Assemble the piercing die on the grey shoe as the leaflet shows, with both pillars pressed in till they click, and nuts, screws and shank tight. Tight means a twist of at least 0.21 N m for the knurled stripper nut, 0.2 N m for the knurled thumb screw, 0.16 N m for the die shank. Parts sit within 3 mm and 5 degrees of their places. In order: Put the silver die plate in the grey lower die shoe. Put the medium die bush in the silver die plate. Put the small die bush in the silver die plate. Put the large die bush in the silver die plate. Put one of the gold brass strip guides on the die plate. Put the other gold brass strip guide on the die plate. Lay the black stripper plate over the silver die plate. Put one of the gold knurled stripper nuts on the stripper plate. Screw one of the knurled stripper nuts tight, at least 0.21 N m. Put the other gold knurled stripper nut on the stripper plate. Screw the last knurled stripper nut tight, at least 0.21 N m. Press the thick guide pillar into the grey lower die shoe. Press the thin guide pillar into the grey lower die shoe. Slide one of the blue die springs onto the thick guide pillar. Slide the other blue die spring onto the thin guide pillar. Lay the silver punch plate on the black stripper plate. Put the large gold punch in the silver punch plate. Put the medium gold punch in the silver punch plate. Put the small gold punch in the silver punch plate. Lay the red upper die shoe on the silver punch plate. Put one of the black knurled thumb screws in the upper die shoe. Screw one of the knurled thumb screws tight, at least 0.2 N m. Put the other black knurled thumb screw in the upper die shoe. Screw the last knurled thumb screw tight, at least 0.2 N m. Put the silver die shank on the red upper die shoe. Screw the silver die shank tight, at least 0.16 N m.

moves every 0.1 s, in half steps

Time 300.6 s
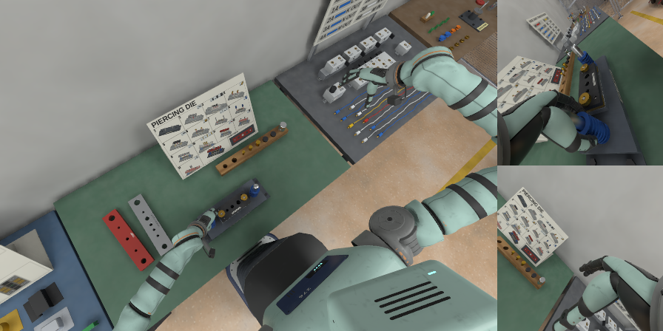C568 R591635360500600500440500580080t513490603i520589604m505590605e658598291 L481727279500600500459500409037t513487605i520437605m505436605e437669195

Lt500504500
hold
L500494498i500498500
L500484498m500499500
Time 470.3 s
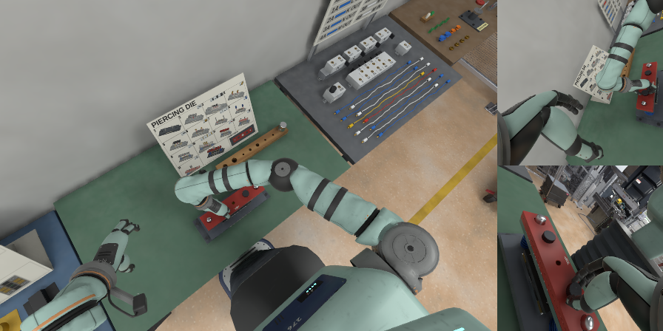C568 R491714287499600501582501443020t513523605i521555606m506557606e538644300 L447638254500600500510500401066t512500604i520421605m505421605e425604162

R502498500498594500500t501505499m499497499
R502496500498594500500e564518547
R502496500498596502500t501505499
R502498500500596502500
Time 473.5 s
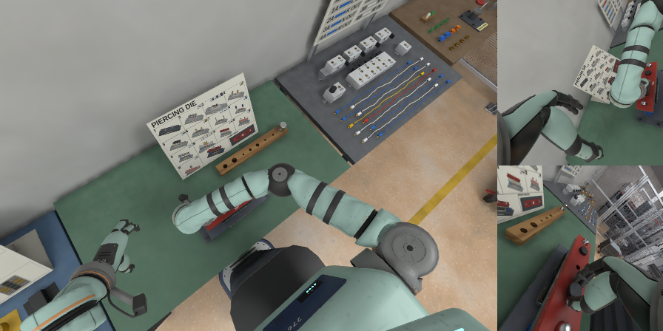C568 R491714287500600501595500531021t512522604i520557606m506557606e535646295 L447638254500600500510500401066t512500604i520421605m505421605e425604162

R504496500500596502500i500498499
R504496500498596502500t502504499i500497499m499496498
R504496500498596502500t502505499
R504496500498596502500
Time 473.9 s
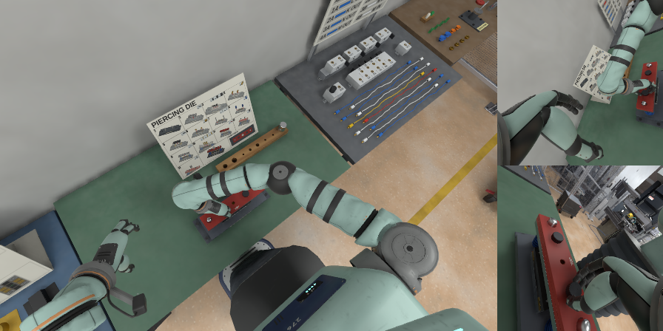C568 R491714287499600501591501459021t512523604i520557605m505556605e536645298 L447638254500600500510500401066t512500604i520421605m505421605e425604162

R504496500498596500500i499497499e538500538
R504496500498596500500
R502496500500596502500
R504496500500596502500
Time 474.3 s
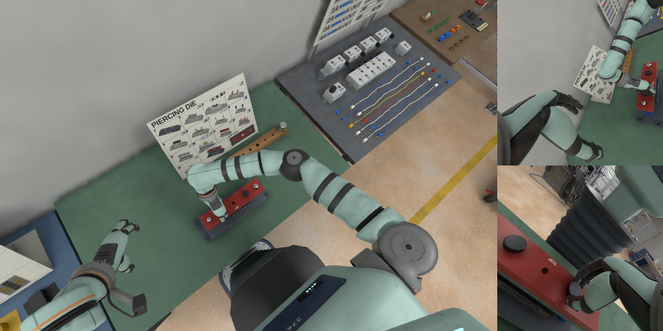C568 R491714287500600501540501409021t513523604i520557605m505556605e547645307 L447638254500600500510500401066t512500604i520421605m505421605e425604162

R504496500498596502500e576502549
R504496500498596502500
R504496500498596502500
R502498500498596502500t500503500i500498500m500499500
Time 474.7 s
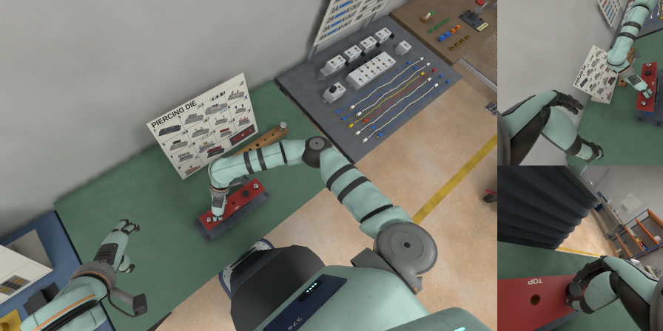C568 R491714287500600501469501405021t513523604i520557605m505556605e563645317 L447638254500600500510500401066t512500604i520421605m505421605e425604161

R502498500500596502500t499500500i500499500m500499500e552466528
R504496498500552504500t500499500i500501500m500501500
R504496498498474502500t500498500i500502500m500502500
R502498498500420500500t501498500i500502500m500503500
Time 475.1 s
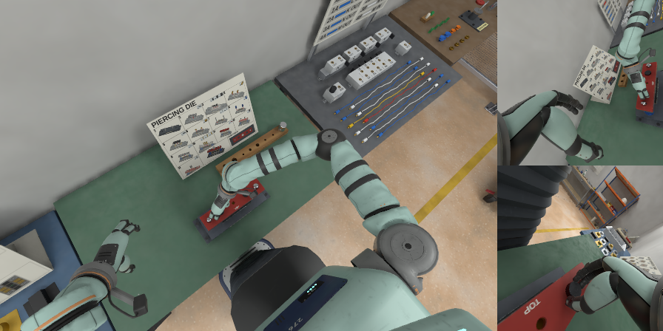C568 R491714287500600501441501419024t513521605i520558605m505557605e568642320 L447638254500600500510500401066t512500604i520421605m505421605e425604162

R502498498500404500500t500497500i500503500m500503500
R502496498500402500500t500497500i500502500m500503500
R502494498500402500500t500497500e418498457
R502496496502402500500
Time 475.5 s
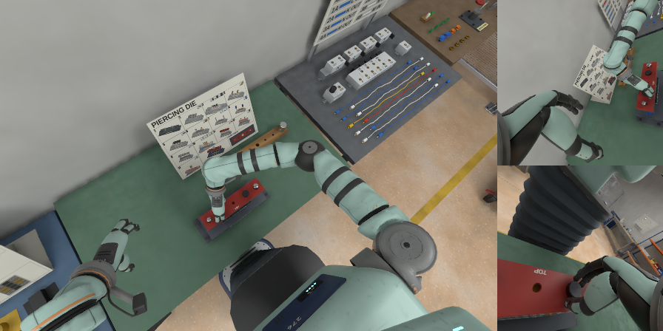C568 R491714287499600500510500401030t513518605i520561605m505561605e554646312 L447638254500600500510500401066t512500604i520421605m505421605e425604162

R504496498502402500500
R504498498502402500500
R502498500504402500500i500501500
R504498500504404498500m501501500
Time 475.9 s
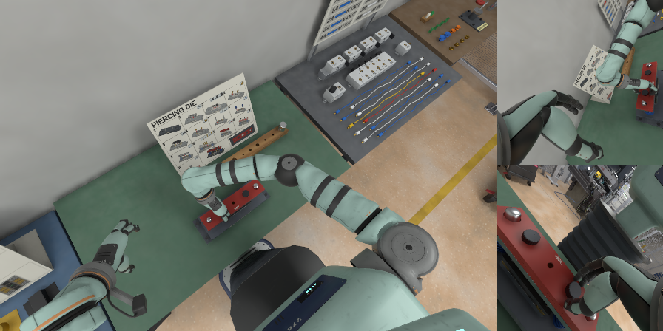C568 R491714287499600499574501433031t513517605i520561605m505561605e540646301 L447638254500600500510500401066t512500604i520421605m505421605e425604162

R504496500504404498500e458490460
R504496500504402500500
R504496500504402500500
R504496500504402500500t500506500i500495500m500495500
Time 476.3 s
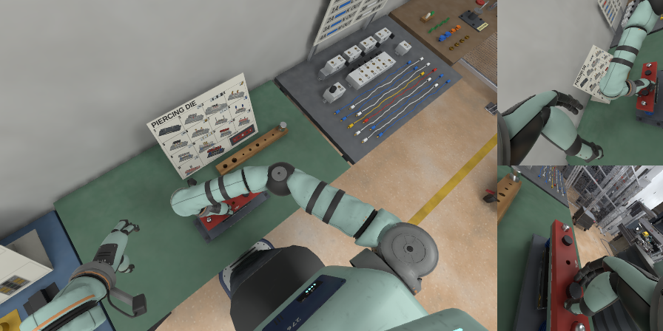C568 R491714287499600500600501500032t513517605i520562605m506562605e534644296 L447638254500600500510500401066t512500604i520421605m505421605e425604162

R502498500502402500500
R502498500502426500500i500495500m500495500
R504496498502466500500t500505500i500495500m500495500
Rt500499500i500495500m499500500
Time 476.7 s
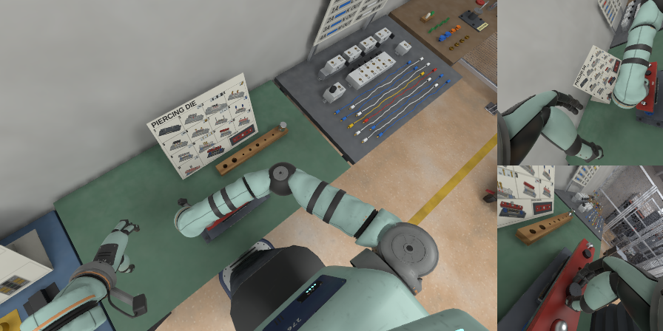C568 R491714286499600500587501550022t513522605i520556605m506557606e536646297 L447638254500600500510500401066t512500604i520421605m505421605e425604162

R502498500t500501500i500498500m500499500
R502498500500500500500t500506498i499498499m500497499
Rt500508498
Ri499497499
Rt500506499m500496499
hold
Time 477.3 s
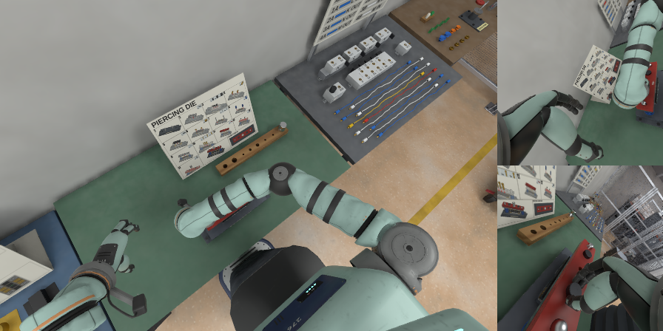C568 R491714287499600500587500550021t513522605i520556605m506557606e536646297 L447638254500600500510500401066t512500604i520421605m505421605e425604162

R506498502
hold
hold
R504498500500540500500t500508499
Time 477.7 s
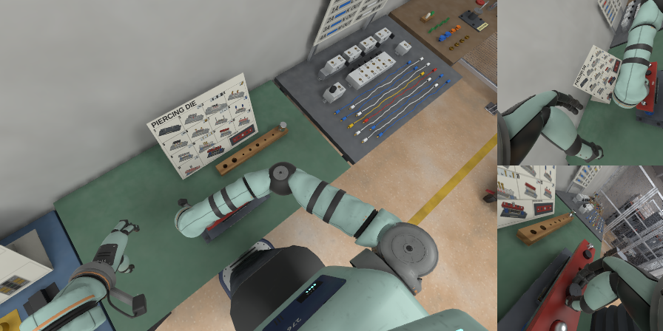C568 R491714287499600500589500546021t513521605i520555605m506556606e536646297 L447638254500600500510500401066t512500604i520421605m505421605e425604162

R504498500500582500500
R504498500500596502500t501508498
R504498500500596502500
R504498500498596500500
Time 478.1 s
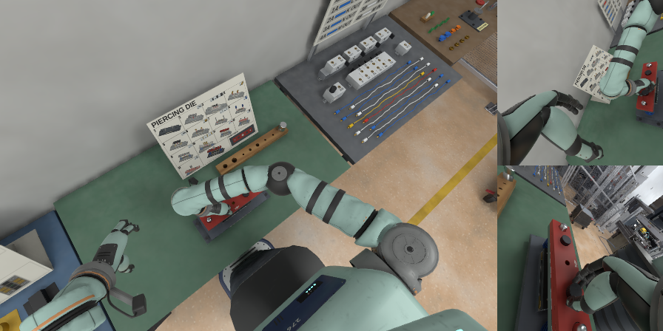C568 R491714287499600501597501478021t512522605i520555605m506556606e535644296 L446638254500600500510500401066t512500604i520421605m505421605e425604162

R504498500498598500500
R504498500498598502500
R504498500498598502500
R504496500498598500500e556502548
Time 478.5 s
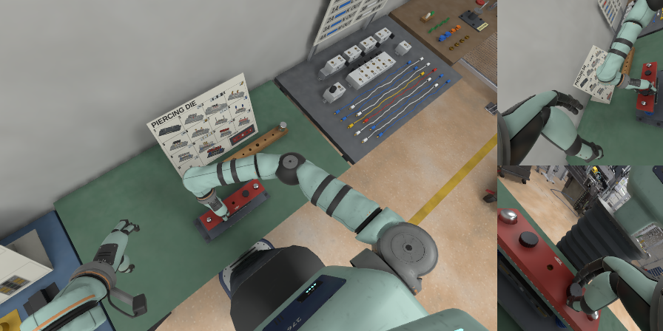C568 R491714287500600501557501418021t512522604i520555605m506556606e542645304 L447638254500600500510500401066t512500604i520421605m505421605e425604162

R504496500498596500500
R502498500500596502500
R502498500500598502500
R504498500498598502500e580498541
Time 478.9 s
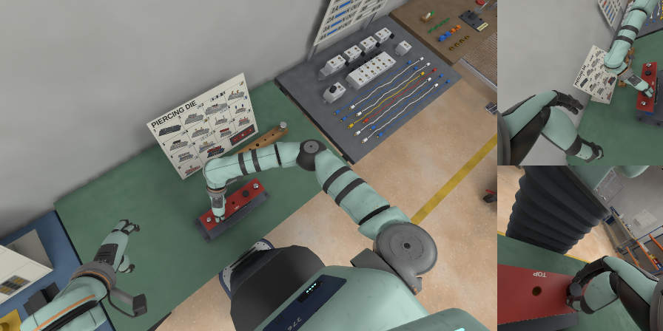C568 R491714287500600502488502401021t512523604i520555605m506557606e557646314 L447638254500600500510500401066t512500604i520421605m505421605e425604162

R504498502498598502500t502505499
R504498502498598502500t501502500i500499500m500499500e560476531
R504498502498584502500t500499500i500501500m500501500
R504496502498516502500t500498500m500501500
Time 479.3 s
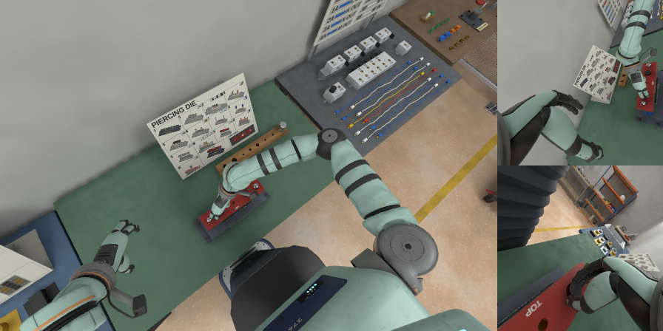C568 R492714287500600501433501426023t512523604i521557606m506559606e570640321 L447638254500600500510500401066t512500604i520421605m505421605e425604162

R502496500500444502500t500497500i500501500m500501500
R502498500500410500500t500497500i500501500m500502500
R502498498500404500500t500496500i500504499m500504499
R502496498500404500500i499504499e420504461
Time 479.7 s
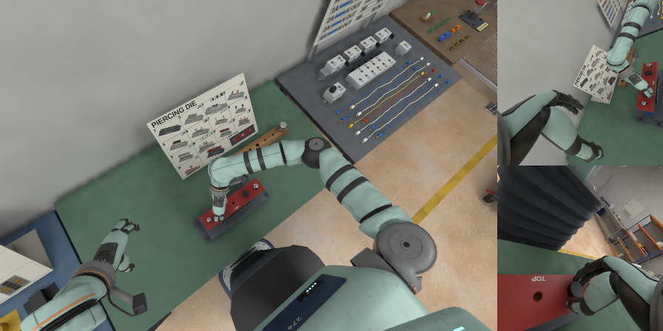C568 R491714287499600500492500400029t512519604i521560605m506562606e561646316 L446638254500600500510500401066t512500604i520421605m505421605e425604162

R502496498500404500500i499503500m500502499
R502496496502402500500m499500500
R502496496504404500500m500499500
R502496498504404498500i500499500m500499500
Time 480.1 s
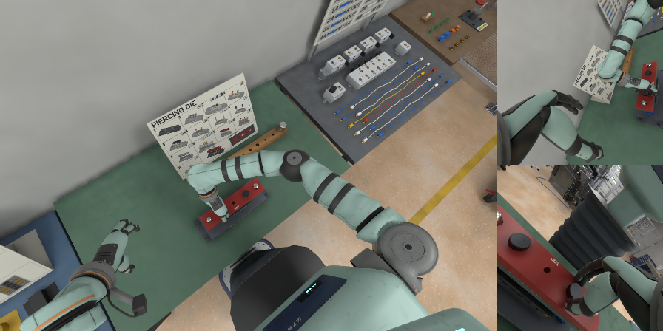C568 R491714287498600500561501421032t512518604i520562606m505562605e545646306 L447638254500600500510500401066t512500604i520421605m505421605e425604162

R502496500504404498500e438490447
R502498500504404498500
R504498500504404500500
R504496500504404500500
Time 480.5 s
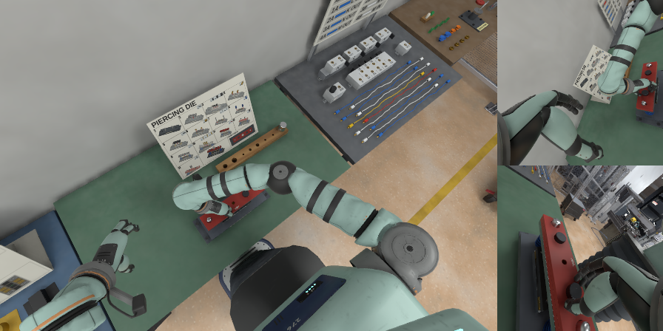C568 R491714287499600499598501482032t512517604i520562605m506562605e536645297 L446638254500600500510500401066t512500604i520421605m505421605e425604162

R504496500504402500500t500502500i500497500m500497500
R504498500504402500500t500505500i500495500m500495500
R502498500502412500500i500495500m500495500
R502496500502446500500t500499500i500495500m500495500
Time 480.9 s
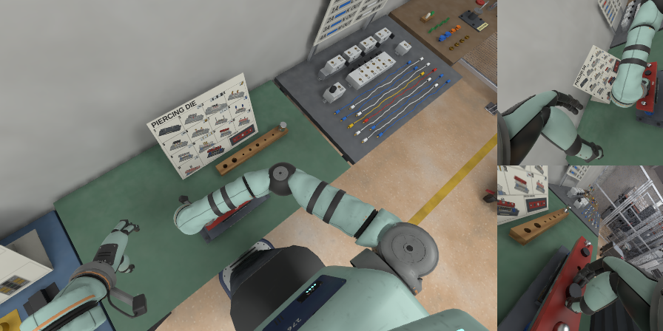C568 R491714287499600500588501547024t513520605i520557605m506557605e536646296 L447638254500600500510500401066t512500604i520421605m505421605e425604162

R504496500502482500500i500495500m500495500
Ri500495500m500495500
Ri500494500m500499500
R502498498500508500500t500502499i500499499m500499499
